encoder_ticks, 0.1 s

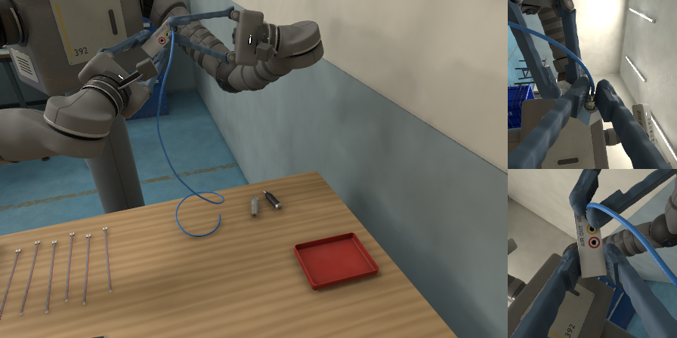R joints 69 51 -70 100 -27 81 -62, 428 -71 1201, -42 89 17, 54 39 -75, 27. L joints 57 3 -22 72 -93 126 161, 466 -40 1235, -68 -72 14, -4 23 97, 6. Camera 989 -478 1397, -49 65 -59, 79 61 1
2828,2633,1254,3187,1738,2973,1342,27,2691,2078,1803,2864,986,3485,3884,6

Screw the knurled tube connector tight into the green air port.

2793,2590,1279,3142,1720,3032,1222,0,2642,2037,1838,2844,1032,3477,3881,0
